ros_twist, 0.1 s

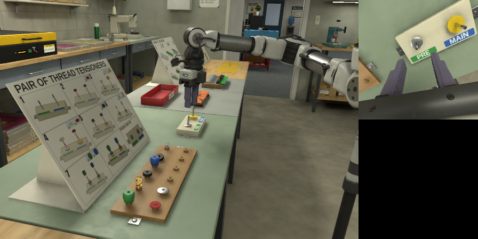R 662 -327 112, 1 -1 -100, -54 -84 0, 42. Camera 781 711 399, -7 -94 -32, -100 7 3

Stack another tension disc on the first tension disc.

twist: {linear: {x: 0.053, y: 0.225, z: -0.024}, angular: {x: 0.00, y: 0.00, z: 0.00}}
gripper: {position: 0.042}
